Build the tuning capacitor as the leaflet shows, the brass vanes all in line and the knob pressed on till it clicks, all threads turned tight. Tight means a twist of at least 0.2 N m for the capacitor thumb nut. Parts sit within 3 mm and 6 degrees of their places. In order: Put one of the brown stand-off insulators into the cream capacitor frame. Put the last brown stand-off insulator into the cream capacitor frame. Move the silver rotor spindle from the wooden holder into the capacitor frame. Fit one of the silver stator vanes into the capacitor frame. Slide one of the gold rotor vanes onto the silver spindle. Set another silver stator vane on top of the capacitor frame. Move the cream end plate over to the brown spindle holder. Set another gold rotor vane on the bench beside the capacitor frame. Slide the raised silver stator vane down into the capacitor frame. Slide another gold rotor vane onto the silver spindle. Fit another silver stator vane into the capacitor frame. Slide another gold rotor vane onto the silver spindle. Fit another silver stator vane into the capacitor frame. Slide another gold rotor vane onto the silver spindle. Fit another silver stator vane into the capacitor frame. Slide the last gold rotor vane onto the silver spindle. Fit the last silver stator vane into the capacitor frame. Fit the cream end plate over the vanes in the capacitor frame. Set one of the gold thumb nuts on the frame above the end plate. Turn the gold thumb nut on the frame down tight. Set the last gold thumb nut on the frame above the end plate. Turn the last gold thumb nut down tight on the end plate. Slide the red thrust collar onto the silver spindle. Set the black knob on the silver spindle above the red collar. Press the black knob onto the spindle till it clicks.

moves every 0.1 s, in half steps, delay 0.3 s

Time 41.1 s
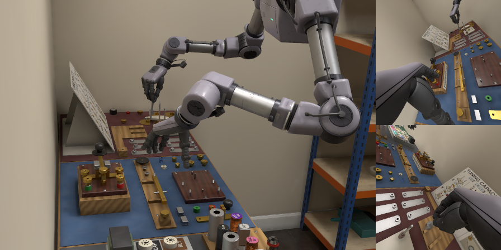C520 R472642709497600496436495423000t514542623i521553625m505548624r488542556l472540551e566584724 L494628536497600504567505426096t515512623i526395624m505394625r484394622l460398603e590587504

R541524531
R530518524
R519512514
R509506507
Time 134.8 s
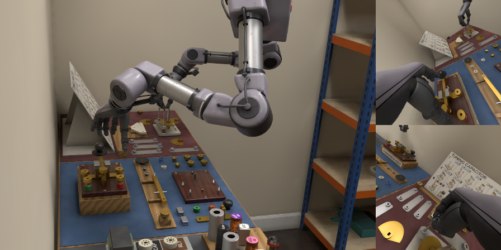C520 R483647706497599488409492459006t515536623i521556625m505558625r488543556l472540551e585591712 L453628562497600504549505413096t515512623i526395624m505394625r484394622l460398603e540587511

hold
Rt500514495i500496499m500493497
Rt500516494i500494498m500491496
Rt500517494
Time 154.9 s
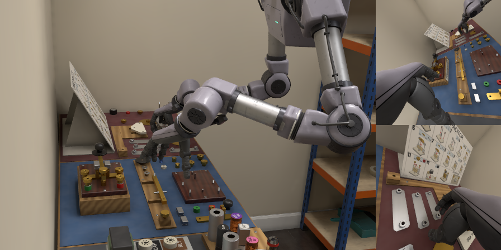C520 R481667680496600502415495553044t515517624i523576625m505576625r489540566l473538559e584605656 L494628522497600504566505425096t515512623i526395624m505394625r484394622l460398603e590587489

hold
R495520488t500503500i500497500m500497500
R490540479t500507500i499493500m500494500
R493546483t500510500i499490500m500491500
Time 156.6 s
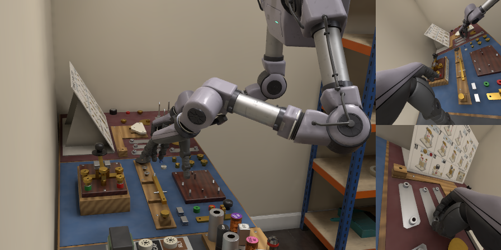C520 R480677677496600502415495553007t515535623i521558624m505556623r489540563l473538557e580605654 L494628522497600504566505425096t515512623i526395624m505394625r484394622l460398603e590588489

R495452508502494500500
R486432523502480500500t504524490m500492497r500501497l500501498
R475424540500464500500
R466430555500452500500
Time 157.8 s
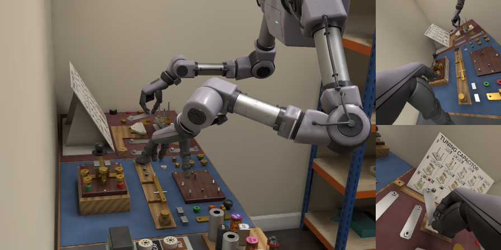C520 R468651698495600500400495492005t515536623i521558625m505554623r488542556l472539552e574594695 L494628522497600504566505425096t515512623i526395624m505394625r484394622l460398603e590587489

R526486572498444500500
R532490572500442500500
R534492567500444500500
R526506548498460498500
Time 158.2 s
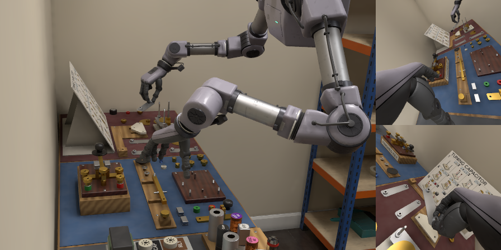C520 R468643714496600498417495444005t515536623i521558625m505554623r488543555l472540551e566579715 L494628522497600504566505425096t515512623i526395624m505394625r484394622l460398603e590587489

R516520527498478498500
R509522511500488498500
R504512506t503521492
R502504504500498498500
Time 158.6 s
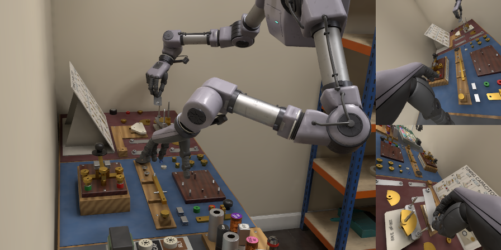C520 R475642728496600496444495417005t515536623i521558625m505554623r488543555l472540551e557572719 L494628522497600504566505425096t515512623i526395624m505394625r484394622l460398603e590587489

R500502502
Rt503520492m500495497
Ri499487495
hold
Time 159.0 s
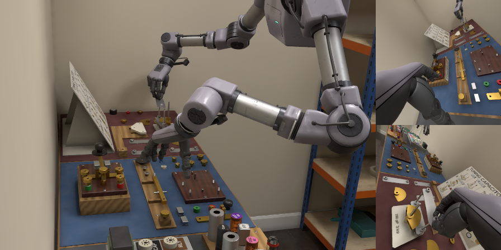C520 R476645730497600495449494414005t515536623i521558625m505554623r488543555l472540551e553573717 L494628522497600504566505425096t515512623i526395624m505394625r484394622l460398603e590587489

Rm500495498
hold
hold
R498506500502486498500
R498512500504472496500
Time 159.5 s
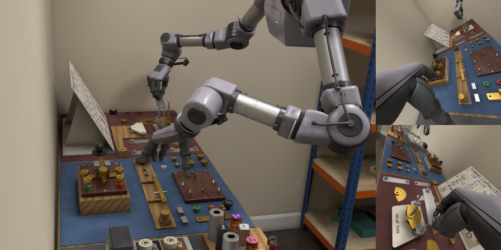C520 R476645730498600495449495414006t515536623i521558625m505554623r488543555l472540551e553573717 L494628522497600504566505425096t515512623i526395624m505394625r484394622l460398603e590587489

R496514496502480496500
R498514496
R502510500t503519493
hold
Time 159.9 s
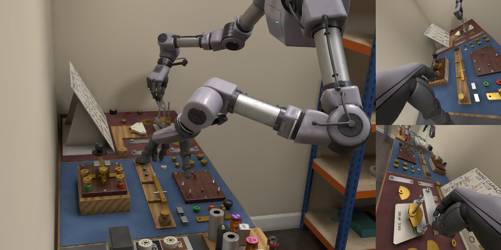C520 R476646730499600496458496409006t515536623i521558625m505554624r488543555l472540551e547574714 L494628522497600504566505425096t515512623i526395624m505394625r484394622l460398603e590588489

hold
hold
hold
R500504498504498502500t503518493m500496498
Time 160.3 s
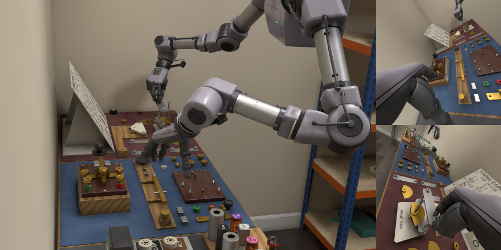C520 R476648729501600496461497408006t515536623i521558625m505554624r488543555l472540551e544575712 L494628522497600504566505425096t515512623i526395624m505394625r484394622l460398603e590588489

R500508498508496503500
R500512498506500503500
R500512500502506502500
R500512500500504500500
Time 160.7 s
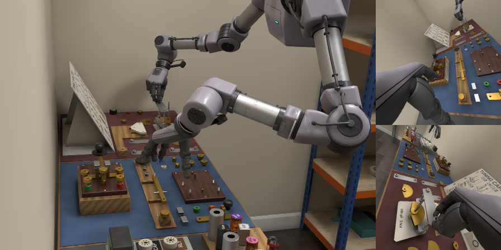C520 R476649730500600498461498408006t515536623i521558625m505554624r488543555l472540551e545575712 L494628522497600504566505425096t515512623i526395624m505394625r484394622l460398603e590587489

R500508500498498498500
R498504500
hold
R500500500
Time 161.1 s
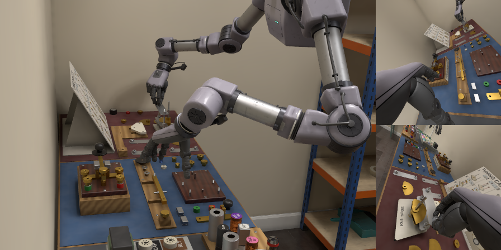C520 R476651729499600501460500408006t515536623i521558625m505554624r488543555l472540551e546576711 L494628522497600504566505425096t515512623i526395624m505394625r484394622l460398603e590587489

hold
hold
R500498500e508506505 L500506500e500506500
Re515512509 L500516500e500516500
Re517518513 L500522500e500522500
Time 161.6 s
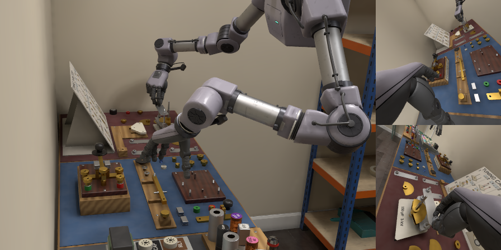C520 R476652730500600500461500408006t515536623i521558625m505554624r488543555l472540551e544576711 L494628522497600504566505425096t515512623i526395624m505394625r484394622l460398603e590587489

R500500500e515518513 L500524500e500524500
Re511514509 L500518500e500518500
hold
hold
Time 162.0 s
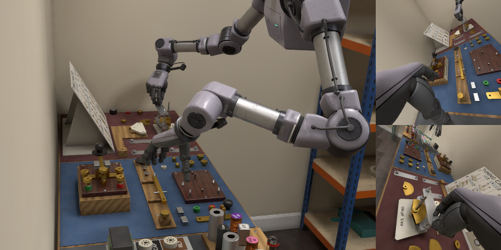C520 R476652730500600500461500408006t515536623i521559625m505554624r488543555l472540551e546579712 L494632522497600504566505425096t515512623i526395624m505394625r484394622l460398603e590591489

hold
hold
R500520498
R500538498
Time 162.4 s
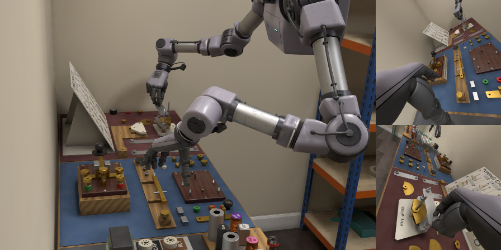C520 R476652730500600500461500408006t515536623i521558625m505554624r488543555l472540551e548580714 L494634522497600504566505425096t515512623i526395624m505394625r484394622l460398603e590593489

R498544498
R500542500
R500530502496500498500
R500518500492500499500
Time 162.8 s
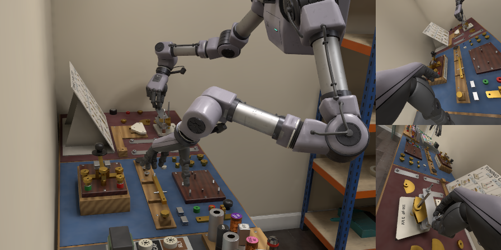C520 R476657729500600500461499408006t515536623i521558625m505554624r488543555l472540551e545581711 L494634522497600504566505425096t515512623i526395624m505394625r484394622l460398603e590593489

R498508498494500499500
R500502498
hold
hold
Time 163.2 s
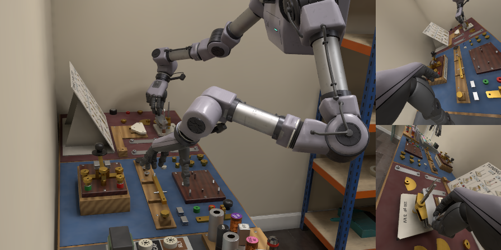C520 R476662729500600496461496408006t515536623i521558625m505554624r488543555l472540551e536580707 L494634522497600504566505425096t515512623i526395624m505394625r484394622l460398603e590593489

Rt501510497i499493498m500498499
Rt500501500i500499500m500499500
Rt500499500i500501500m500501500
hold
Rt500500499i500502500m500502500
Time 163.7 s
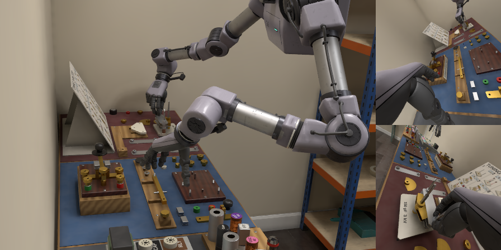C520 R476663729501600495461496408006t515535623i521558625m505554623r488543555l472540551e534579707 L494634522497600504566505425096t515512623i526395624m505394625r484394622l460398603e590593489

R500500500t500500499m500502500
Rt500496500i501506500m500506500r500500501
Rt500494500i501508500m500510501r500498505l500499504
Rt500495501m500508501r500499505l501498505
Ri500502500m500505501r500499505l501498506
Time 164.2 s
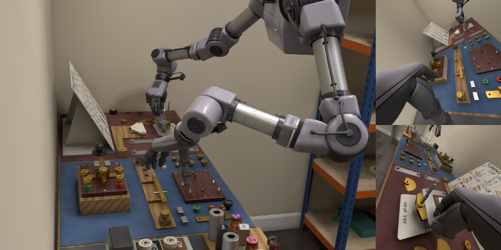C520 R476663729501600495461496408011t515532623i522560625m505557624r488543555l472540551e534579707 L494634522497600504566505425096t515512623i526395624m505394625r484394622l460398603e590593489

Rt500500501r500499505l500499504
Rr500499505l500499503
Rr500499504l500500502
hold
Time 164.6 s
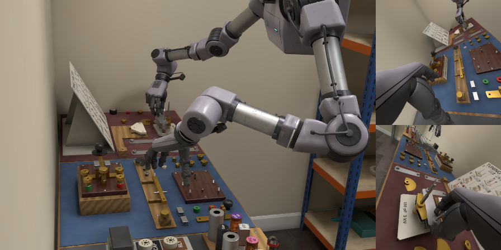C520 R476663729501600495461496408024t515527624i522567625m505565625r488542561l473538557e534579707 L494634522497600504566505425096t515512623i526395624m505394625r484394622l460398603e590593489

Rl500500501
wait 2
R500472502t500496500i500503501m500504501
R500444502t500493500i501507501m500507501
R502424506500506500500t500490499i501510500m500510500
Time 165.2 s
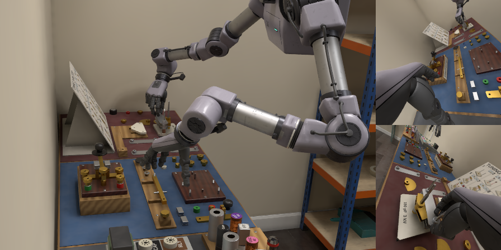C520 R476663729501600495461496408023t515528625i522566625m505566625r489540566l473538559e534579707 L494634522497600504566505425096t515512623i526395624m505394625r484394622l460398603e590593489

R503418510498518502500t500490500i501510500m500510500
R506446520498536502500
R506478530498552502500m500504500
R507498536498558502500t500498500
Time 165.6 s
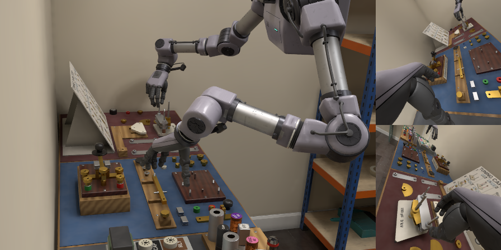C520 R476650730500600496457496410039t515520624i523574626m505574625r489540566l473538559e545580713 L494634522497600504566505425096t515512623i526395624m505394625r484394622l460398603e590593489

R505506538500560502500
R505518540500562502500
R507530538500562502500
R507542538502562502500
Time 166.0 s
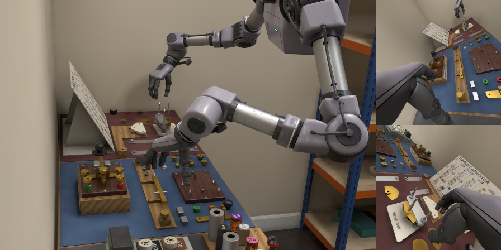C520 R477645737498600496427496432049t515515625i523579626m505579625r489540566l473538559e561573723 L494634522497600504566505425096t515512623i526395624m505394625r484394622l460398603e590593489

R507554540502562502500
R505564538502560502500
R505568536502558502500
R504562530504550502500
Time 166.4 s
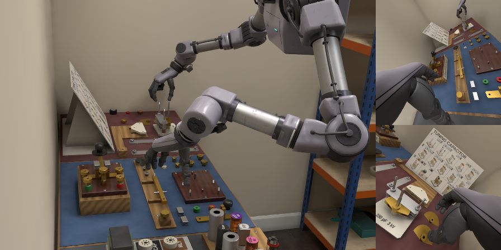C520 R478651744496600497406496467050t515514625i523579626m505579625r489540566l473538559e570571725 L494634522497600504566505425096t515512623i526395624m505394625r484394622l460398603e590593489

R504548522504536502500
R501526514502520502500
R500510506
hold
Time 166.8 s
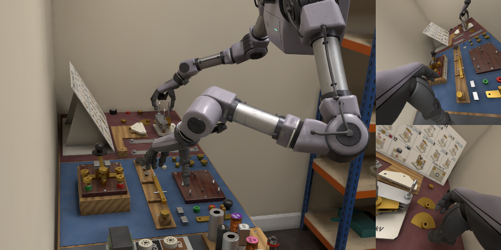C520 R480665752495600500401495512050t515514625i523579626m505579625r489540566l473538559e571583716 L494634522497600504566505425096t515512623i526395624m505394625r484394622l460398603e590593489

hold
hold
hold
R499520488t500502500i500497500m500498500
R496540476t500506500i499494500m500495500
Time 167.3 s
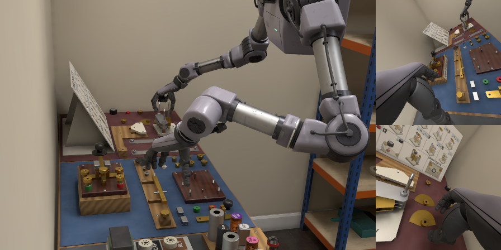C520 R480667753494600501402494517050t515514625i523579626m505579625r489540566l473538559e570586713 L494634522497600504566505425096t515512623i526395624m505394625r484394622l460398603e590593489

R496548476t500509500i499491500m500492500 L500500498
R499542490t500511500i499490500m500490500
R500524500t500511500i499489500m500489500
Rt500511500i499493500m500488500
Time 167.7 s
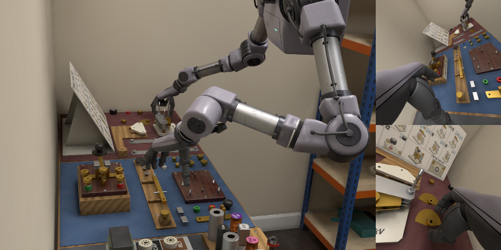C520 R479672751494600501402494517046t515516625i523576626m505577625r489540566l473538559e568588710 L494634522497600504566505425096t515512623i526395624m505394625r484394622l460398603e590593489

R502506498t500510500i499493500m500495500
Rt500506500m500495500
Rt500503499i500497499m500499500
Rt501510497i500495498m500495498r500500499l500500499
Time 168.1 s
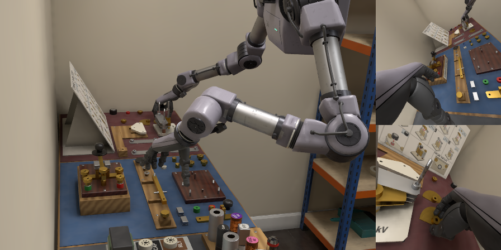C520 R479677750495600501402495517021t515527625i522564626m505563625r489540566l473538559e565591707 L494634522497600504566505425096t515512623i526395624m505394625r484394622l460398603e590593489

Rt501515496i499493498m500494498r500500497l500500497
Rt502519494i499492497m500492497
Rt503524492i499489496m500491496r500500497
Rt503522492r500500497l500500498
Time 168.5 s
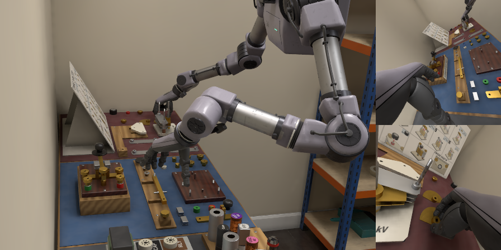C520 R479677750495600501402495517015t515530625i522560625m505560625r489540565l473538559e565591707 L494634522497600504566505425096t515512623i526395624m505394625r484394622l460398603e590593489

R500500498t502519494i499490497m500493497l500500498
R500480496t502518494i499491497r500500497l500500498
R502452496r500501497l500500498
R504422496t502516495i499491497m500494497l500501498
R503404492t502515496i499492498r500501498l500501498
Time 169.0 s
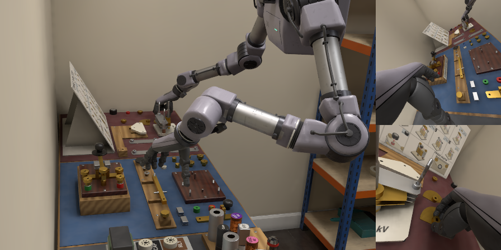C520 R479677749495600501402495517012t515532624i522559625m505558625r489540561l473538555e565591707 L494634522497600504566505425096t515512623i526395624m505394625r484394622l460398603e590593489

R503398484500500500500t502514496m500495498r500501498l500501498
R504400478t502513496
R507408469t501512496i499494497r500501499l500501499
R511416459498498500500t501510498i500494498m500496499r500501499l500501499
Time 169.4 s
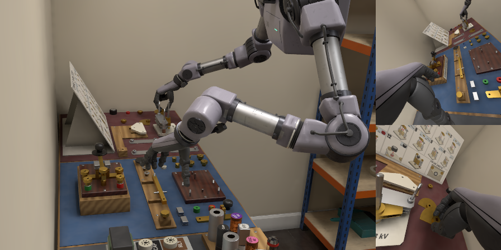C520 R480662748494600501402494517012t515532624i522560625m505559625r488541558l473538553e576584715 L494634522497600504566505425096t515512623i526395624m505394625r484394622l460398603e590593489

R513440443t501509498i500495498
R516466426498496500500t501511497i499493498m500495498l500501499
R518494422
R518512430498498500500t501509497i500495498m500496498
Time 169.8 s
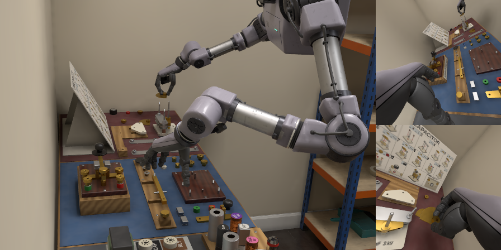C520 R481643743494600502402494517013t515532624i522560625m505559625r488542556l472539552e583562729 L494634522497600504566505425096t515512623i526395624m505394625r484394622l460398603e590593489

R513518443498498500500t501508498
R509518461m500497498r500500501l500500501
R504512478t501511497i499494498m500496498
R503506490t502514496i499492498m500495498
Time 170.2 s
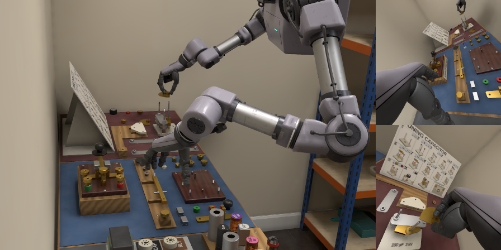C520 R484638727494600502401494515013t515531625i522560625m505559625r488543556l472540551e586559730 L494634522497600504566505425096t515512623i526395624m505394625r484394622l460398603e590593489

R500502496500498500500t502516495m500494497
Ri499491497m500493497r500500499l500500499
R500500500
Rt502514496i499492497m500494498
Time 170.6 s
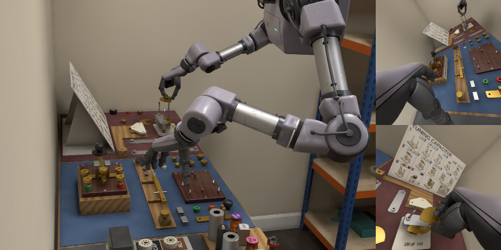C520 R486641719494600501401494514013t515531624i522560625m505559625r488543556l472540551e590567725 L494634522497600504566505425096t515512623i526395624m505394625r484394622l460398603e590593489

Rt502513496
hold
hold
R500502502496504500500t501512497i499493498m500495498
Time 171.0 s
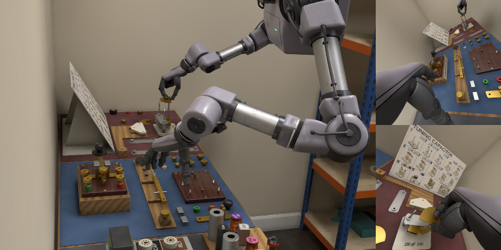C520 R486641719494600501401494513012t515532624i522559625m505559625r488543556l472540551e590567725 L494634522497600504566505425096t515512623i526395624m505394625r484394622l460398603e590593489

R500506504492506501500
R500512504494504500500
R500514502
R500510498t501511497i500494498m500496498
